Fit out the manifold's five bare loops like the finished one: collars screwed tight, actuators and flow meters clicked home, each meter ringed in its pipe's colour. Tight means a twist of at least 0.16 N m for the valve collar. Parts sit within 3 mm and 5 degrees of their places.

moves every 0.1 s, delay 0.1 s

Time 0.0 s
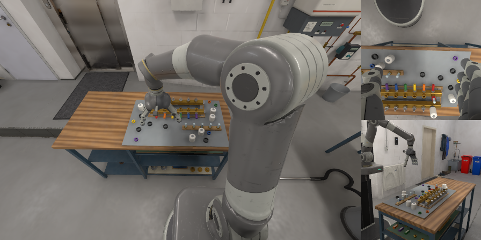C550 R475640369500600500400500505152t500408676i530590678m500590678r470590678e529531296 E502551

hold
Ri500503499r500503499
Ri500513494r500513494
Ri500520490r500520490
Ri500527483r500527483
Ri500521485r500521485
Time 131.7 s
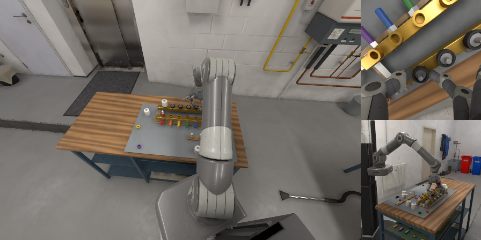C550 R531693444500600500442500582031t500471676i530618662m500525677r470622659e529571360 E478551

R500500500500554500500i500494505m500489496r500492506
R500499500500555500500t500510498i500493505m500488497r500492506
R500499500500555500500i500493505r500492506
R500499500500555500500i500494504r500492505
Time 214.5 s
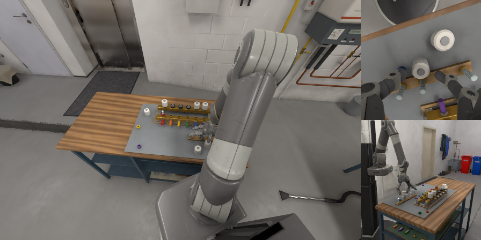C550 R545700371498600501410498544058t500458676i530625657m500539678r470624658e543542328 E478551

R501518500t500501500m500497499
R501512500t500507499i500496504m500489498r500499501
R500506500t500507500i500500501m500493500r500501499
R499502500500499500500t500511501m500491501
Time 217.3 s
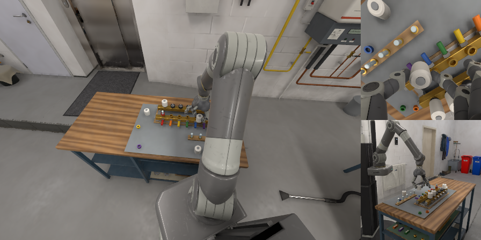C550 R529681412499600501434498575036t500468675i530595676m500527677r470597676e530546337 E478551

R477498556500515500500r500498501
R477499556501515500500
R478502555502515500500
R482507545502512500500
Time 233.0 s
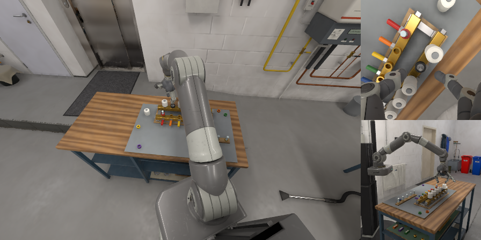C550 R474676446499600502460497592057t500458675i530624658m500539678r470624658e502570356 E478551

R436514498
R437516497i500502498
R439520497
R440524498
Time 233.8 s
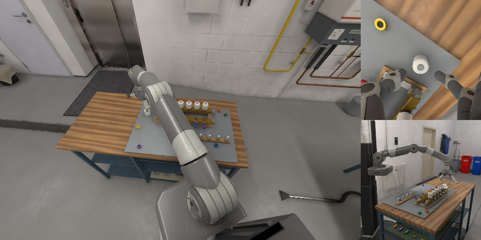C550 R433694445499600502460498592057t500458675i530623659m500539678r470624658e479597360 E478551

hold
hold
hold
R501510500501499500500
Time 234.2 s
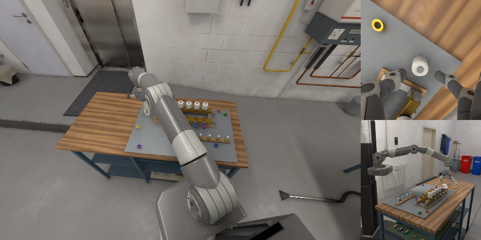C550 R433695445499600502461498592057t500458675i530623659m500539678r470624658e479597360 E478551

R501520499
R500524499
R500520501t500502500i500502498m500498500
R500514500t500504500i500501499m500493499r500500499
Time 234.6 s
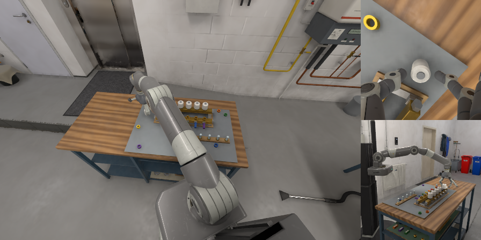C550 R433704445499600503460497592057t500459675i530623659m500539678r470624658e478601361 E478551

R500509500t500503500i500502498m500497500r500501499
R500504500t500510500m500491500
Rt500504499i500502498m500493499r500503498
Rt500513497i500499500m500479494r500499501
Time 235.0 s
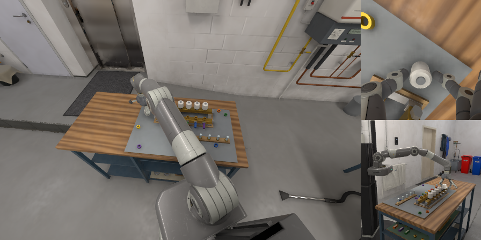C550 R433706445499600503460497591042t500465675i530621660m500530678r470623659e478603361 E478551

Rt500504501i500503497m500501501r500502498
R500498500t500508499i500503497m500490498r500499500
R500495500t500517495i500501499m500475491r500497503
R500491500t500525491i500497503m500461483r500494505
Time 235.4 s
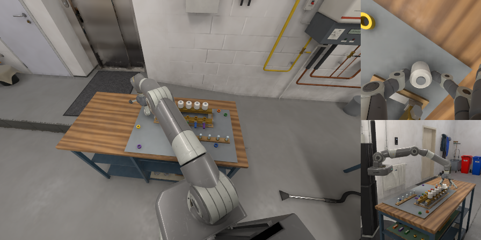C550 R433705445499600503460497592037t500468675i530618663m500528677r470619662e478602361 E478551

R500487500t500524491i500494504m500464484r500493505
R500484500t500525491i500494504m500463484r500492506
R500485500t500524492i500493505m500464485r500492506
R500491500t500523492i500492505m500465485r500492505
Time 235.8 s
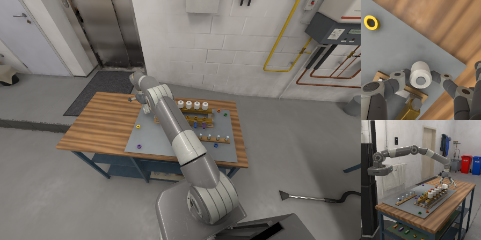C550 R433699445499600503460497592036t500469675i530611668m500528677r470611668e479599361 E478551

Rm500465486r500496503
Rt500522492m500466486r500498501
Ri500496502r500498501
R501498500t500522493i500495502r500500499
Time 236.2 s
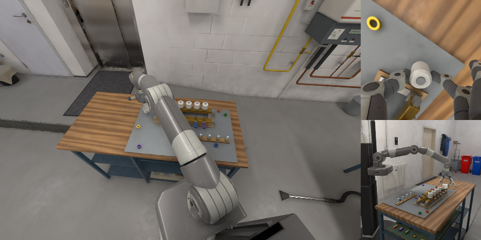C550 R433699445499600503460497592036t500469675i530603673m500528677r470604673e479598360 E478551

R501489500
R503477500i500495502
R514465501i500495502
R528458502
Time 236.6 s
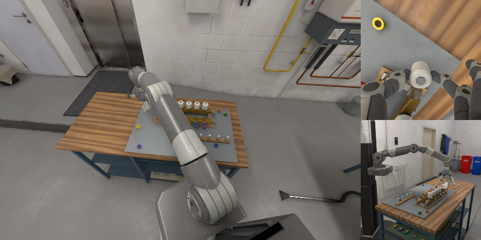C550 R435690445499600503460497591036t500469675i530597675m500528677r470601674e481591359 E478551

R542461504
R550469504
R555476505
R556480505
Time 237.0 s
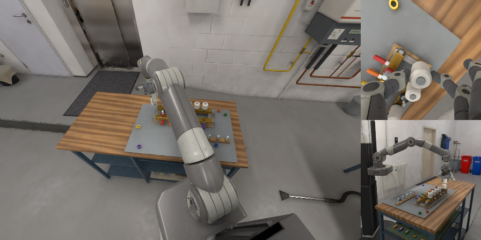C550 R456675447498600503460496591036t500469675i530595676m500528677r470602674e492576357 E478551

R558485505
R557492504
R549511504
R537528503
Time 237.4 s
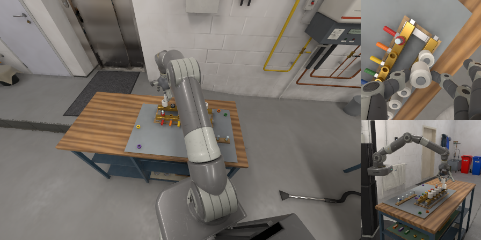C550 R480673449498600503460496591036t500469675i530595676m500528677r470602674e504569357 E478551

R520532502m500467487r500506496
R506525501
R500513499
R500504499
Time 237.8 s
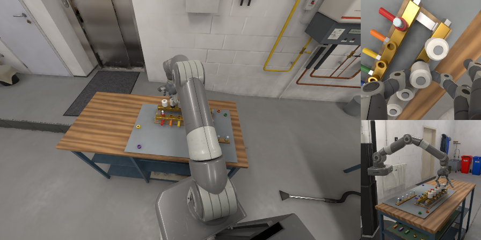C550 R485684449499600502460497591036t500469675i530595676m500528677r470602674e506573360 E478551

hold
hold
R500500500
R500502500
R500503500
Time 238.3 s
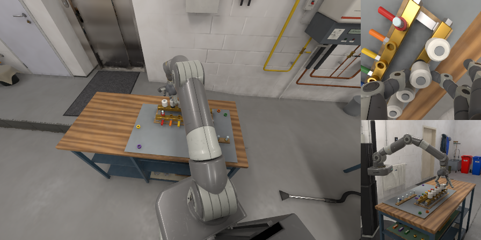C550 R485685449499600503460497592036t500469675i530595676m500528677r470602674e506573360 E478551

R500504500
R500506500
R501506500
R501505500
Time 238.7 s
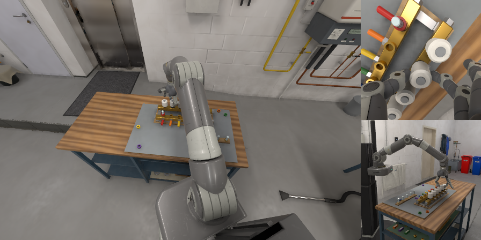C550 R485687449499600503460497591036t500469675i530595676m500528677r470602674e506574360 E478551

R501505500
R501507500
R501509500
R501511500
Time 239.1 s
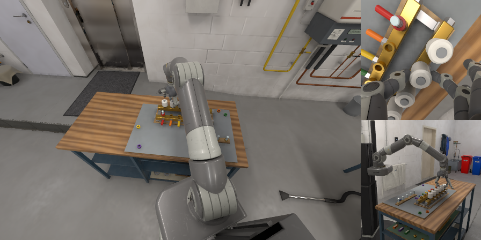C550 R485688449499600503460497592036t500469675i530595676m500528677r470602674e506575361 E478551

R501513500
R500500501
hold
R501501501
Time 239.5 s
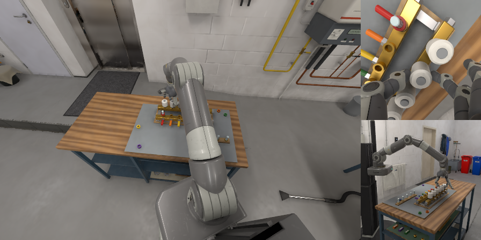C550 R485688449499600503460497592036t500468675i530595676m500527677r470602674e506575360 E478551

hold
hold
hold
R501499500
R501497500
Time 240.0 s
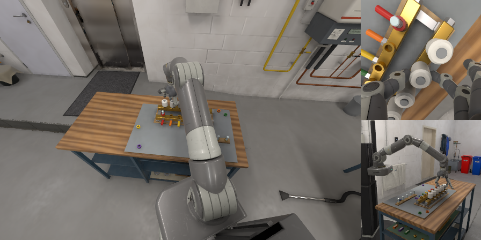C550 R485687449499600503460497592036t500468675i530595676m500528677r470602674e506575360 E478551

hold
R501497500t500521493m500469488
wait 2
R501499500t500517495m500474491
R501500500t500512497m500481494r500505497
R501501500t500504499m500493498r500502499
Rt500499500m500501500r500499500
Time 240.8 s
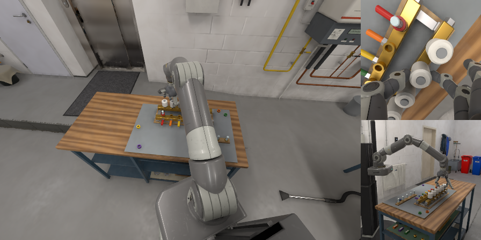C550 R485687449499600503460497592037t500468675i530595676m500528678r470603673e506574360 E478551

Rt500498500m500502500r500499501
Rt500497500m500502500
Rt500496500m500503500
R500500500t500492500i500514493m500508500r500510493
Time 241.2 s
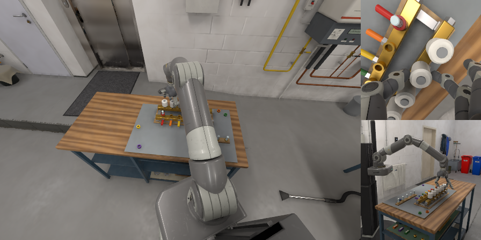C550 R485688449499600503460497592042t500465675i530595676m500531678r470603673e506575360 E478551

Rt500495500i500517491m500507500r500516489
Ri500517490r500515489
Ri500516489r500511491
R500493499i500513490r500507494
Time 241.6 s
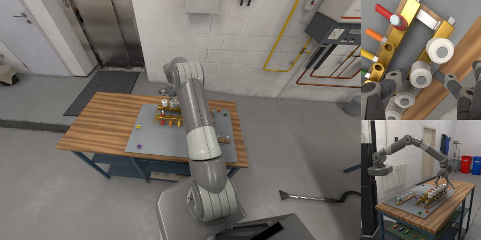C550 R485688449499600503460497592054t500460675i530613666m500538678r470618663e506575360 E478551

R500480499i500509493r500505495
R506470489500499500500
R516467471501498500500i500502498r500502498
R524476456501497500500
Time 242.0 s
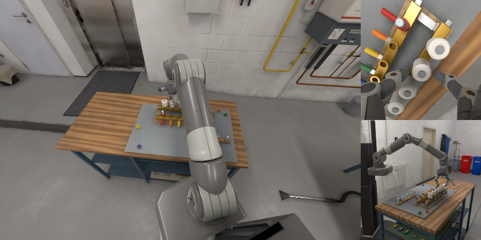C550 R487679445499600503459496591055t500460675i530624657m500538678r470623658e509564353 E478551

R528492448500496500500
R530505445499495500500t500507500m500493500
R531511444500495500500t500511500m500488500
R531513442500496500500t500511500m500488500
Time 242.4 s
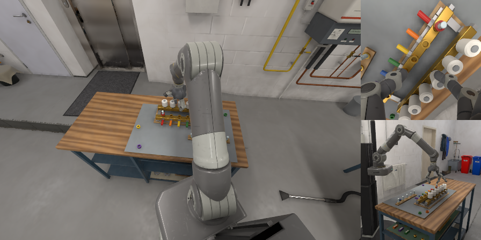C550 R500676422498600505453495588048t500463675i530624657m500535678r470625657e516547338 E478551

R531514442500496501500t500505499i500499501m500492498r500499501
R531517444500495501500t500501500i500501500m500498500r500501500
R531520445499496500500t500504500i500500501m500494499r500499501
R525523453499497500500t500512497i500495504m500481494r500494505
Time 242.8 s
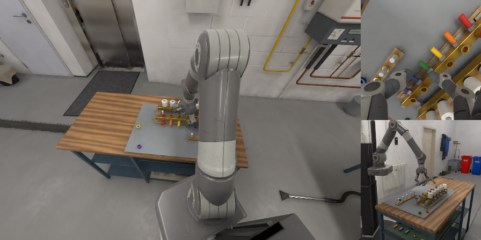C550 R513683397496600507447493584032t500470675i530625657m500526677r470625657e523539327 E478551

R515524471500498500500t500501500i500500499m500499500r500500501
R507520487t500499501i500502498m500506502
R502510496t500496502
hold
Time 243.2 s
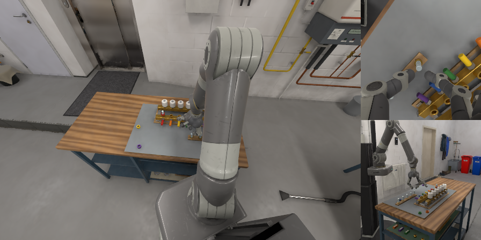C550 R519692385496600506445492583025t500474675i530624657m500522677r470623658e526540328 E478551

Rm500502501r500501499
R500500500
R500505500
R500514500499499500500
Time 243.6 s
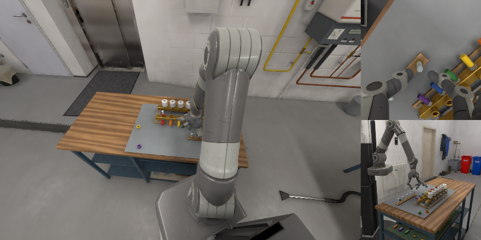C550 R519692385496600506445493583029t500473676i530625657m500525678r470624657e525540329 E478551

R501520500
R501521501
R500518500t500502499m500497499
R499512499t500506498i500496503m500490497r500497503
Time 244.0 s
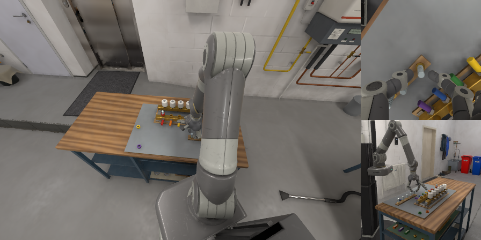C550 R519701385496600505444494583029t500473676i530625657m500525678r470625657e526545336 E478551

R500507500t500505500i500501500m500495500r500501500
Ri500501499m500497501
Rt500503501m500498501
Rt500504500m500496500
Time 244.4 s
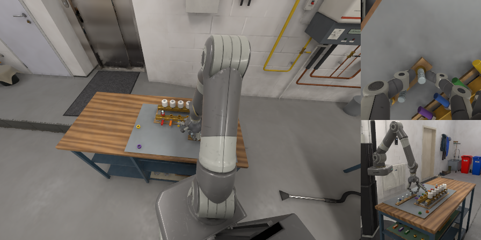C550 R519704385496600505444494583018t500477676i530624657m500519678r470624657e526546338 E478551

R500499500t500504500m500495500r500501499
R500497500t500504500m500496500
R500493500t500503499i500500501m500495498r500501499
R500488500t500512495i500497503m500480491r500498501
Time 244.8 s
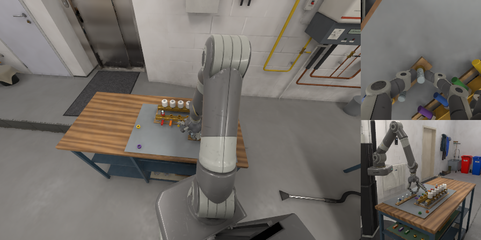C550 R519703385496600505444493583012t500481676i530625657m500516678r470623658e526545336 E478551

R500485500t500521490i500493506m500468482r500495504
R500483500t500524488i500493506m500464479r500492506
R500486500t500525488i500492506m500464479r500494505
R500493500i500492506r500496503
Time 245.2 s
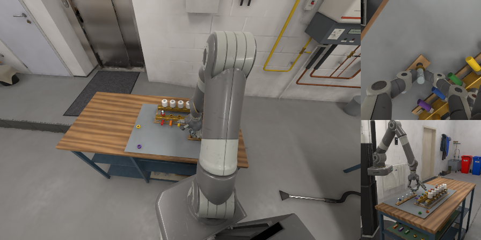C550 R519696385496600506444493583008t500482675i530618662m500514677r470612667e526541331 E478551

Rt500524489i500492506r500498501
R500500500i500492505
Ri500492505r500498501
R496498504500496500500i500492505r500495503
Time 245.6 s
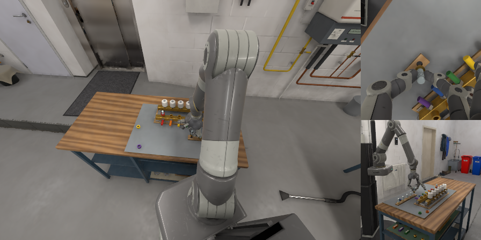C550 R519695385496600505444493583008t500483675i530608669m500514677r470608670e526541331 E478551

R489494512500488500500i500492505r500494503
R479491524500476500500
R467489537500462500500r500496502
R459489546500453500500r500495502
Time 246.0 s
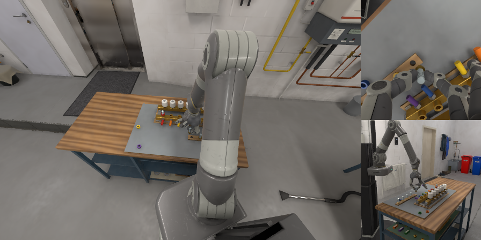C550 R512692393495600504424493564008t500483675i530600675m500514677r470602673e526544335 E478551

R457490548500450500500
R456490549500450500500r500495502
R456490549500450500500
R461494543500456501500
